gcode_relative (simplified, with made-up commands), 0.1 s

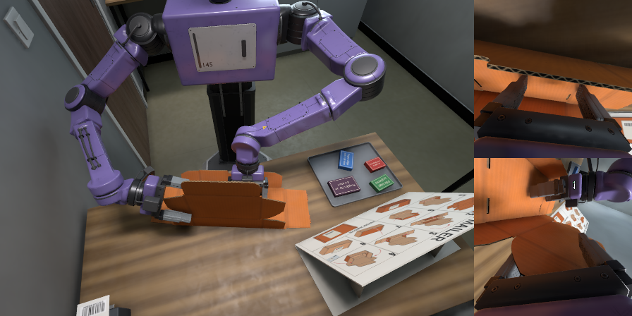R 560 -110 983, 10 93 -35, -48 35 80, 94. L 506 46 860, 43 -4 -90, 9 100 0, 94. Base. Camera 838 38 1579, -57 -2 -82, 3 100 -5

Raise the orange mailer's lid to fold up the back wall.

T1 G91 G1 X-6.9 Y1.3 Z-3.2 A0.3 B0.9 C-0.2 S94.0
T2 G91 G1 X0.0 Y0.0 Z0.0 A0.0 B0.0 C0.0 S94.0
M100 (base) -0.2 0.0 -0.1
